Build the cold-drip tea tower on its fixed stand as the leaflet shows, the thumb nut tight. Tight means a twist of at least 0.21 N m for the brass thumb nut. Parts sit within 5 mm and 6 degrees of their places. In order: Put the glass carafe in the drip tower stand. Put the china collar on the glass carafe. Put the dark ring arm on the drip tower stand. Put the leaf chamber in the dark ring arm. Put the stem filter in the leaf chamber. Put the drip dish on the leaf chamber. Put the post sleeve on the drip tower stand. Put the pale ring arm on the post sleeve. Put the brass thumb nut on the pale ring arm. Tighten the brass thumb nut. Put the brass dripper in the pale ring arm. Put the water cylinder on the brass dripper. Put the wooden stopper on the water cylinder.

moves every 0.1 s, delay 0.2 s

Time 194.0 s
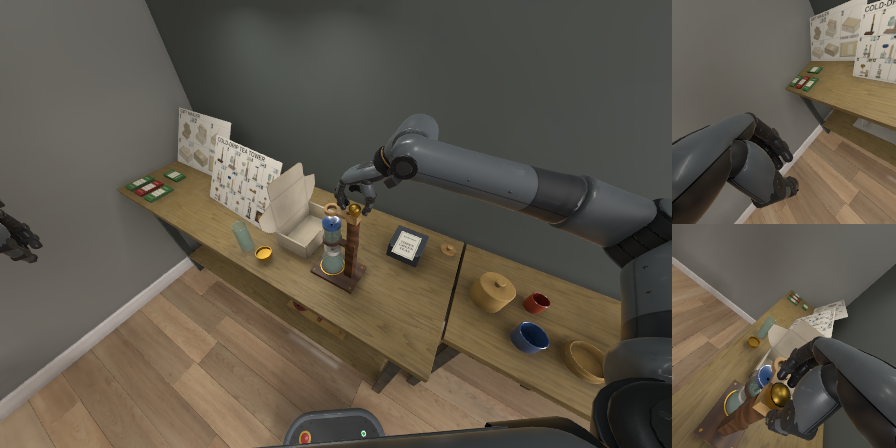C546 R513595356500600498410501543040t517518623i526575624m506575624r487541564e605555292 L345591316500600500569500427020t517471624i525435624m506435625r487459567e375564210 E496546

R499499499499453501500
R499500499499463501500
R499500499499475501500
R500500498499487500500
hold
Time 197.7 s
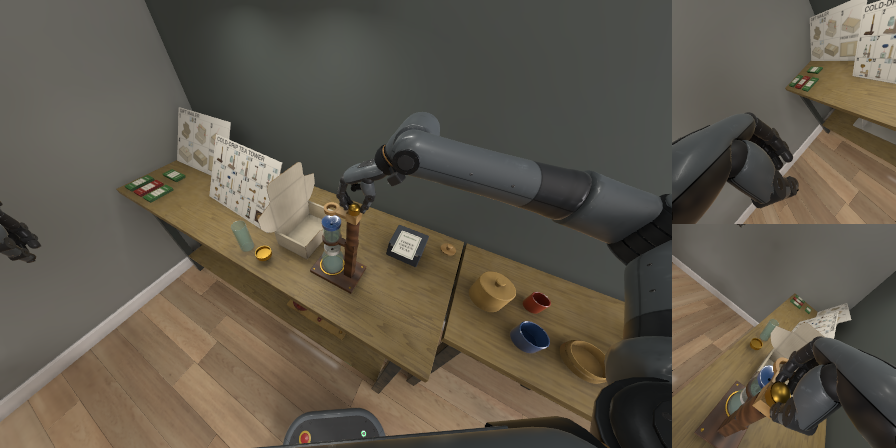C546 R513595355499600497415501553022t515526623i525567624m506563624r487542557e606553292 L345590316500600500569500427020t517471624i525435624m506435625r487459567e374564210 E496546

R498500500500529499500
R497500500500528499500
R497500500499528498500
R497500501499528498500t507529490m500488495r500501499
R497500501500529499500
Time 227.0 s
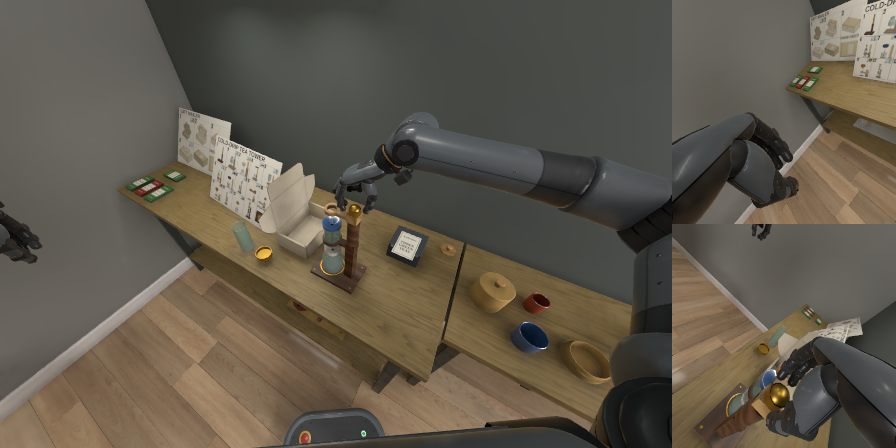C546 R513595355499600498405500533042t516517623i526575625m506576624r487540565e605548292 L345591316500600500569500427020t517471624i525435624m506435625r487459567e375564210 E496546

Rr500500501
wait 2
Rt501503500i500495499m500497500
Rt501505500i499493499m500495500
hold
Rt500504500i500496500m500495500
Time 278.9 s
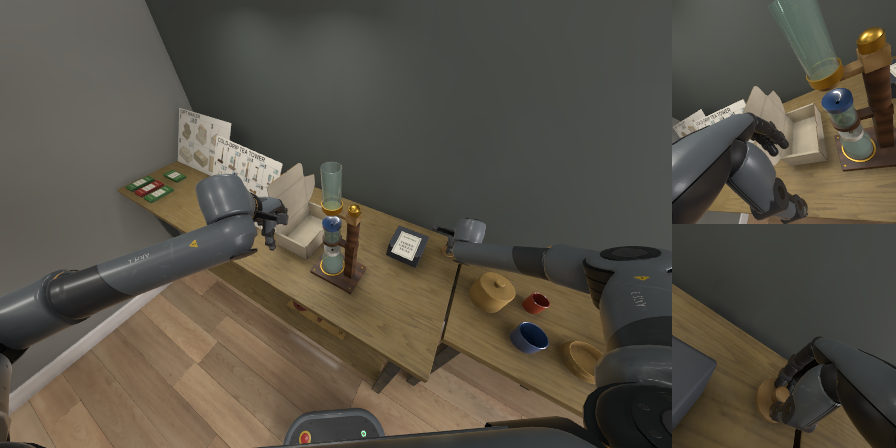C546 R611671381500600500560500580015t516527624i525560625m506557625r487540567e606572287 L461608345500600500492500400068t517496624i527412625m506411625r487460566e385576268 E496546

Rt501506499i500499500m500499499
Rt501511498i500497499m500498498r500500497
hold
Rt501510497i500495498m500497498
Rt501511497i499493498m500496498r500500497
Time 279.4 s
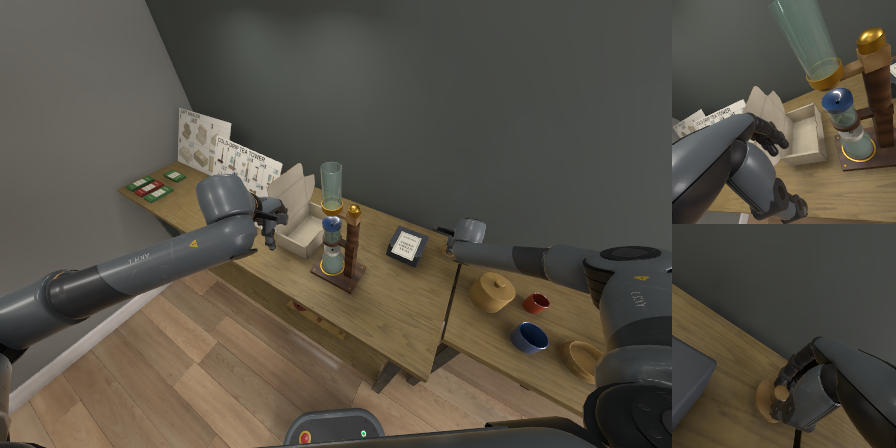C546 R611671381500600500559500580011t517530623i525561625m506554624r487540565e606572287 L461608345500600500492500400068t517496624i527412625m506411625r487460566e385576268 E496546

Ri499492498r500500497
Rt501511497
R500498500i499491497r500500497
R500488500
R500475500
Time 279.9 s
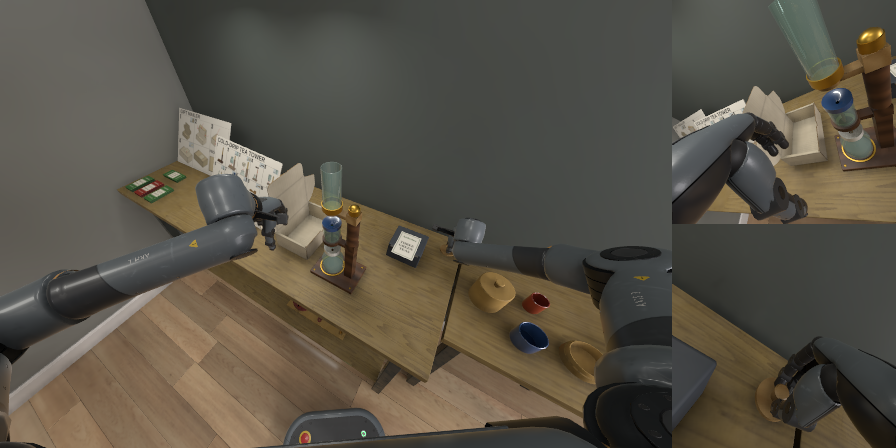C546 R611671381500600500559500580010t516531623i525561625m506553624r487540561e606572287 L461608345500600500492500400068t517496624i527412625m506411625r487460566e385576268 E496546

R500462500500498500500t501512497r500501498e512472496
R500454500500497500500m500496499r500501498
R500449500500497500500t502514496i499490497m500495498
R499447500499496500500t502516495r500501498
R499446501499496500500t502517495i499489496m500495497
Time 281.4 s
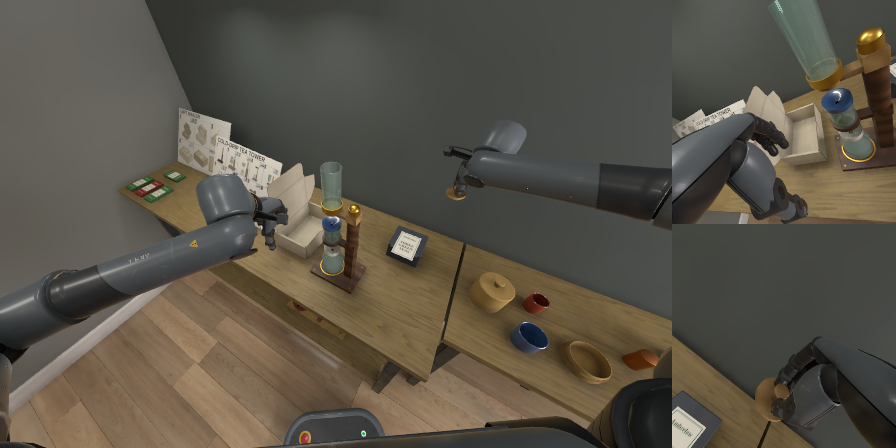C546 R592601384500600501546499589008t516532623i525560625m506553624r486543556e616539277 L461608345500600500492500400068t517496624i527412625m506411625r487460566e385576268 E496546

R452476507500497500500
R452476506500496500500
R452476504500496500500
R453475501500497500500t503517494i499487495m500495498
R453476497500497500500e481490515
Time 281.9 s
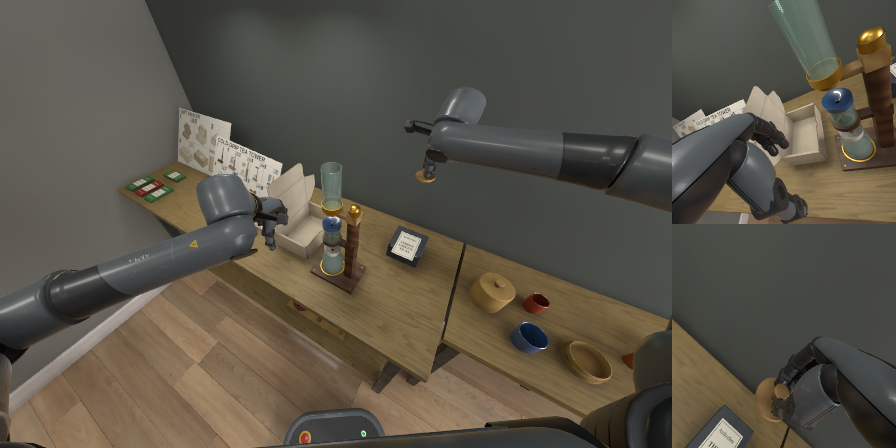C546 R565588388500600501539500592008t516532623i525561625m506553624r486543556e608536287 L461608345500600500492500400068t517496624i527412625m506411625r487460566e385576268 E496546

R453475493500496501500
R454475488500496500500
R455475484500497500500t502512497i499490496m500498499
R456476482500497500500
R456476481500496500500e483488508
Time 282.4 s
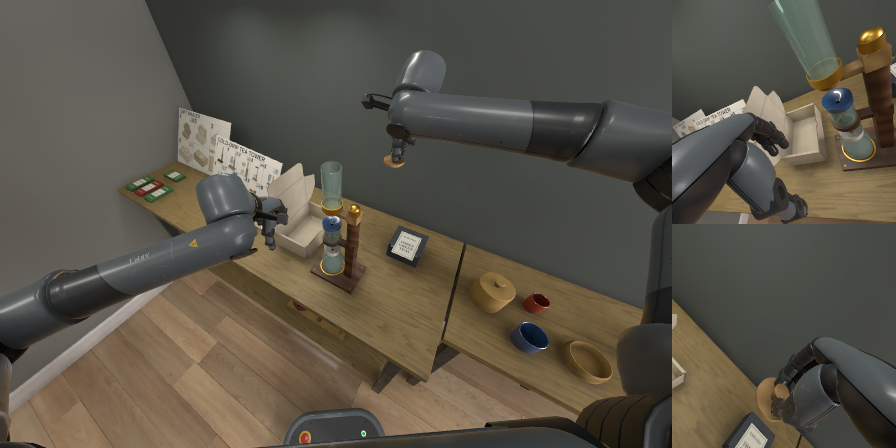C546 R539574385500600501533499594008t516531623i525560625m506552624r486543556e598531296 L461608345500600500492500400068t517496624i527412625m506411625r487460566e385576268 E496546

R457477480500496501500e482486507
R457476479500497500500i499490497e479485507
R457477479500497500500
R458480480500497500500
R461486482500497500500t502513496i499489496
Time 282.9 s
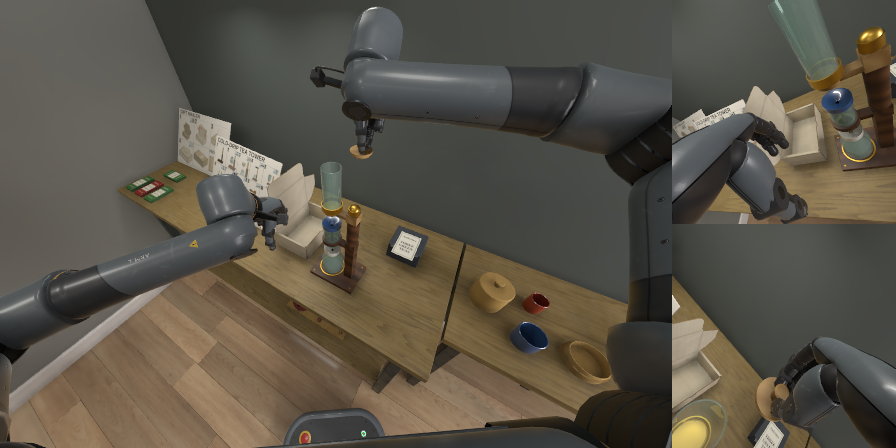C546 R515561374499600501527499596009t516531623i525560625m506553624r486543556e587524300 L461608345500600500492500400068t517496624i527412625m506411625r487460566e385576268 E496546

R467496485500497500500t502512497
R475507488499497500500
R485513493
R494515497
R499510499500500501500
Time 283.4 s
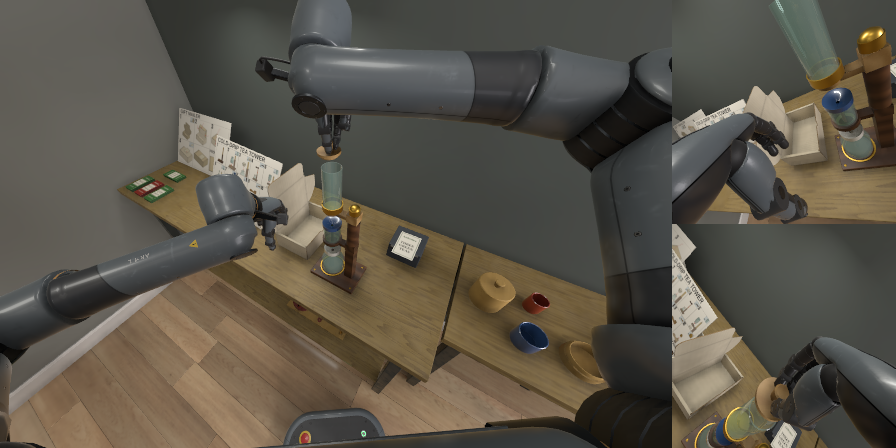C546 R497558366499600501522499598009t516531624i525560624m506553624r486543556e576522304 L461608345500600500492500400068t517496624i527412625m506411625r487460566e385576268 E496546

hold
hold
hold
R505502499500500502500e508499497
R509505498501500504500m500499500e515501495
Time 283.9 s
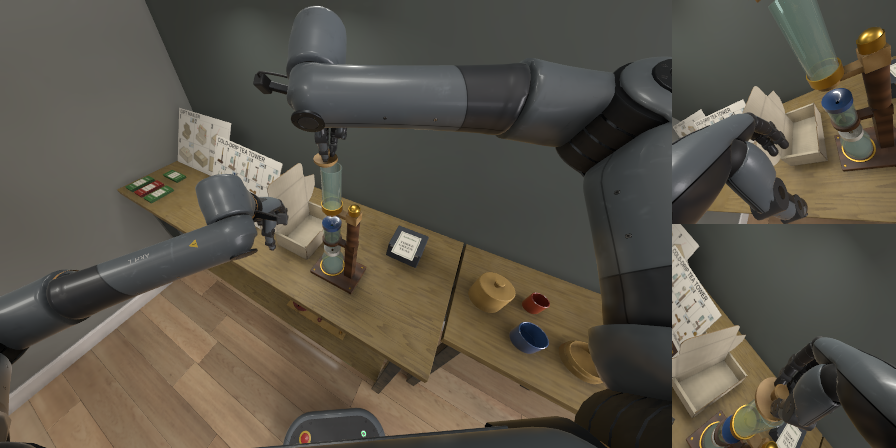C546 R496562365498600501522499598009t516531624i525560624m506553624r486543556e576524305 L461608345500600500492500400068t517496624i527412625m506411625r487460566e385576268 E496546

R510505497
R508504498500500502500
hold
hold
hold
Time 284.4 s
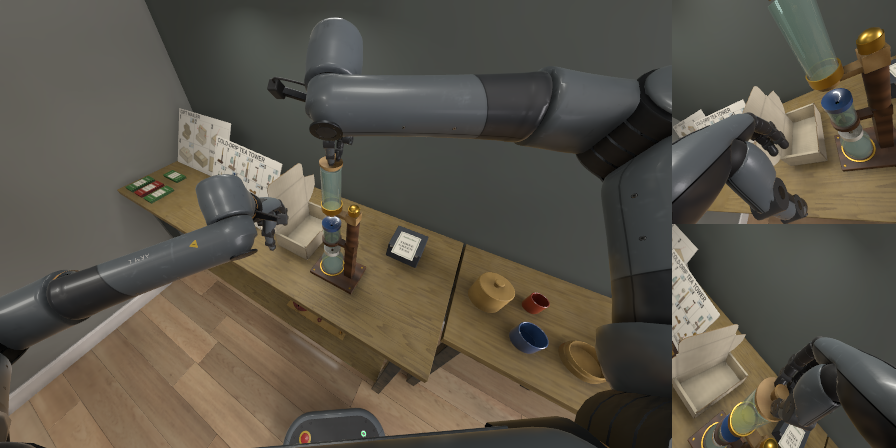C546 R500564364494600502522500598009t516531624i525560624m506553624r486543556e581524303 L461609345500600500492500400068t517496624i527412625m506411625r487460566e385576268 E496546

hold
R501500499
R501502499
R501504500499500499500
R500506500
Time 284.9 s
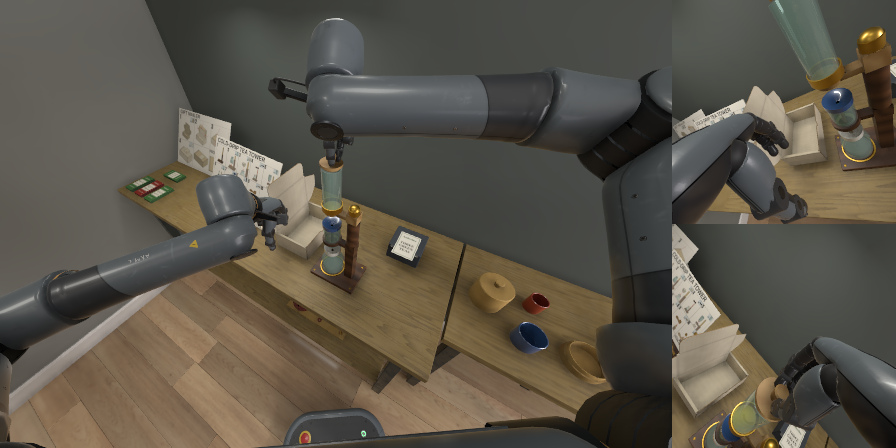C546 R500564364494600502522500598009t516531624i525560624m506553624r486543556e581525303 L461609345500600500492500400068t517496624i527412625m506411625r487460566e385576268 E496546

R499505500
R500504500
hold
R500500500t502514496i499489496m500498499
R500500500t502515495i499488496
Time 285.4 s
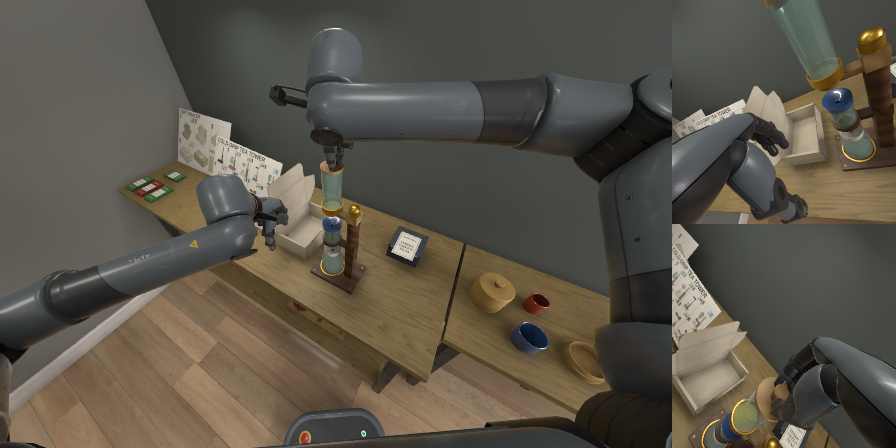C546 R500567364495600501522500598009t516531624i525560624m506553624r486543556e581525304 L461609345500600500492500400068t517496624i527412625m506411625r487460566e385576268 E496546

hold
hold
hold
hold
Rt502513496i499489496
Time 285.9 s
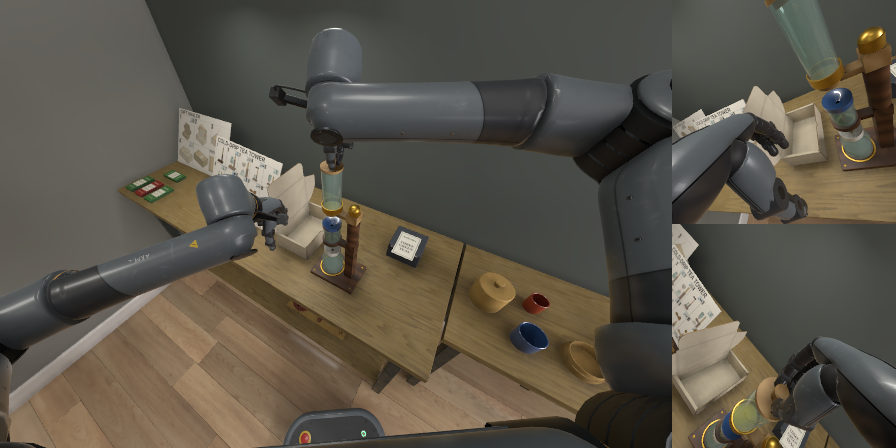C546 R500567364495600501522500598009t516531623i525560625m506553624r486543556e581526304 L461609345500600500492500400068t517496624i527412625m506411625r487460566e385576268 E496546

Rt501506499i500495499m500499500
Rt500499500i500501500m500501500
Rt500499500
Rt500499500i500502500m500502500
Rt500498500i500502500m500503500
Rt500496500i500504500m500505500
Rt500491500i501510500m500518500r500499504
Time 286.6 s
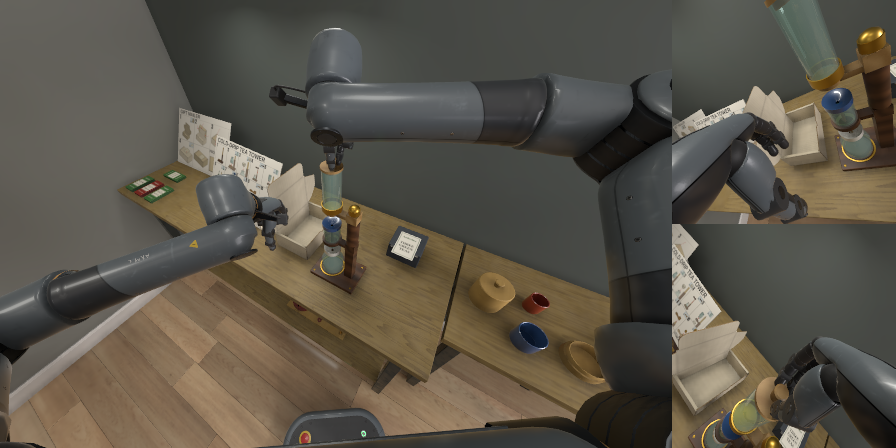C546 R500567364495600501522500598012t516529623i525562625m506554624r486543556e581526304 L461609345500600500492500400068t517496624i527412625m506411625r487460566e385576268 E496546

Rt501490500i501512500m500519500r500499505
Rt501494500i501509500m500514500r500500506
Rt501498500i500504500m500508501r500499506
Ri500499500m500502501r500499505
Rt500501500i500499500
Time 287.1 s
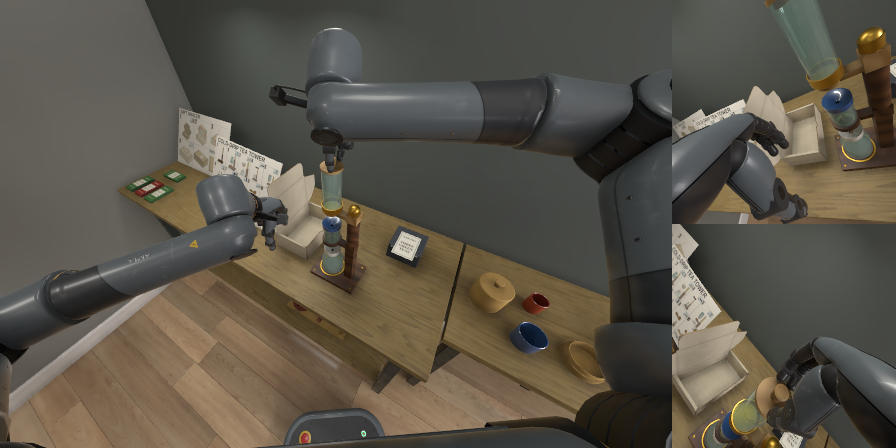C546 R500567364495600501522500598037t517520624i526574625m506572624r487542561e581526304 L461609345500600500492500400068t517496624i527412625m506411625r487460566e385576268 E496546

Rr500499502
hold
hold
R500488500m500499500
R503476500
R518473503m500499500
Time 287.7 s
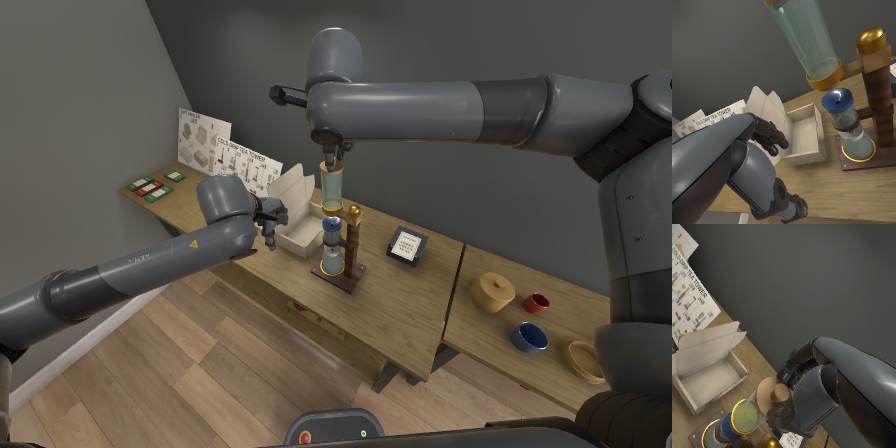C546 R500567364495600501522500598037t517520624i526573625m506574625r487540566e581525304 L461609345500600500492500400068t517496624i527412625m506411625r487460566e385576268 E496546

R534477506500500499500
R545485507
R551492509500500499500e530499481
R553496510500500498500e530500479
R552497509e527502479
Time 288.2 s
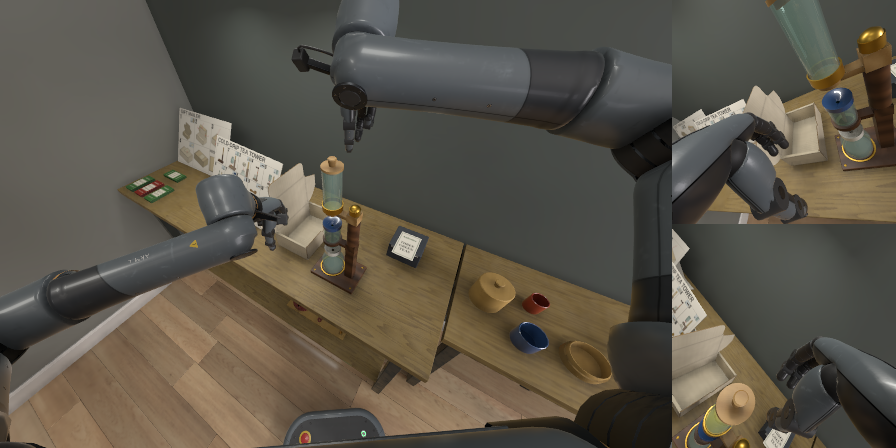C546 R513555366496600501522500598037t517520624i526573625m506573625r487540566e589523299 L461609345501600500492500400068t517496624i527412625m506411625r487460566e386576268 E496546

R548499508499500498500e524503480
R544500508
R538501507
R532502506500500499500
R524505504
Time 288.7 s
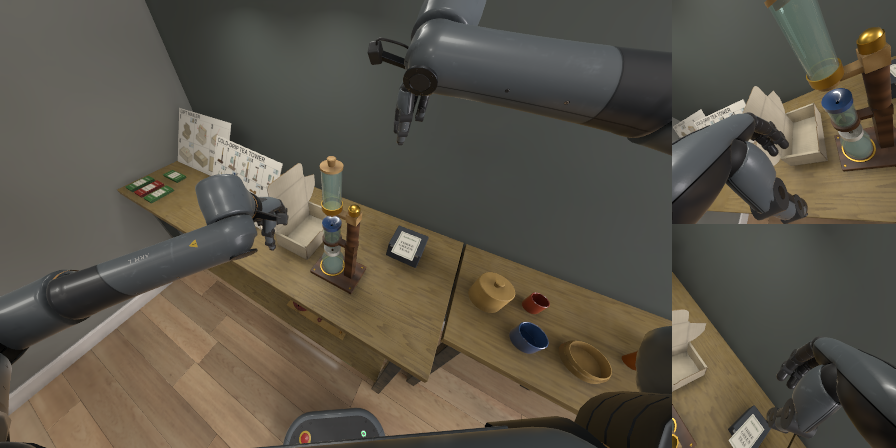C546 R540554371499600500522500598037t517520624i526573625m506573625r487540566e603524288 L461608345501600500492500400068t517496624i527412625m506411625r487460566e385576268 E496546

R516506503
R508504501
R502501500
hold
hold
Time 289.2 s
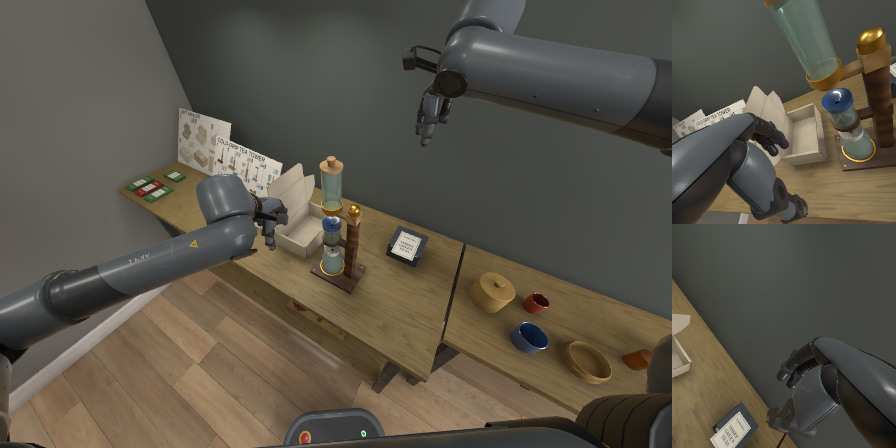C546 R552556373499600500522500598037t517520624i526573625m506573625r487540566e608526283 L461608345500600500492500400068t517496624i527412625m506411625r487460566e385576268 E496546

R500500500
hold
hold
hold
hold
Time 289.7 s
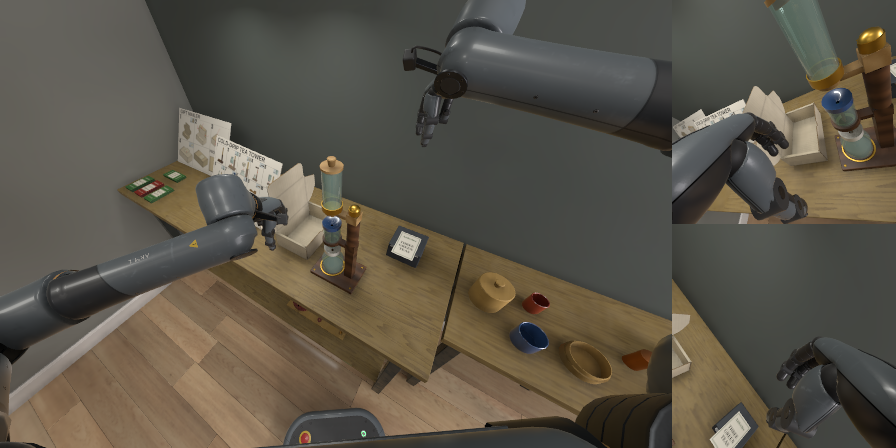C546 R552556373499600500522500598037t517520624i526573625m506573625r487540566e608526283 L461608345500600500492500400068t517496624i527412625m506411625r487460566e385576268 E496546

hold
hold
hold
hold
hold
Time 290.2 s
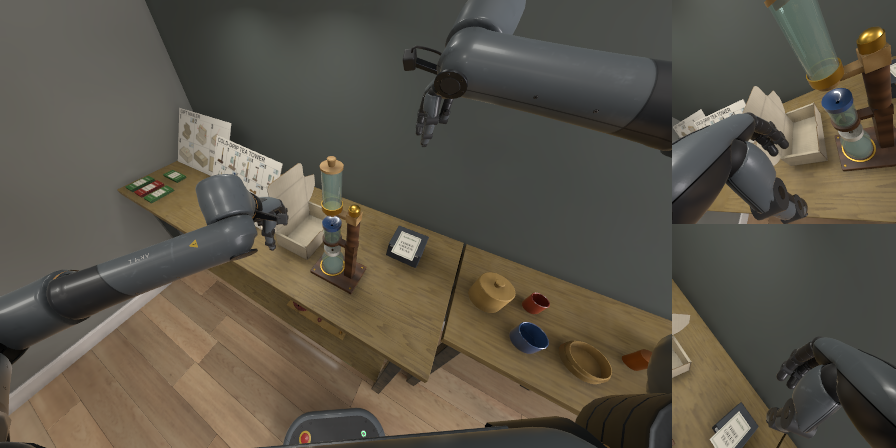C546 R552556373499600500522500598037t517520624i526573625m506573625r487540566e608526283 L461608345500600500492500400068t517496624i527412625m506411625r487460566e385576268 E496546

done
